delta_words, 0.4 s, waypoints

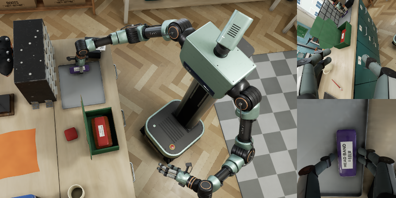R -271 1626 904, -16 99 -4, -25 0 97, 56, tips 0 -37 145, 12 36 146, -12 36 146. L 247 1421 245, -70 48 53, 66 72 21, 75, tips 0 47 145, 12 -45 147, -12 -45 147. Base. Camera 1652, 10 91 40, 99 -11 0

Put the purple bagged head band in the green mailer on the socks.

R down 2 near 1 tipaway 0 close 11t500508500i500492500m500492500 L right 0 open 1t500500500i500500500m500500500 B500500500
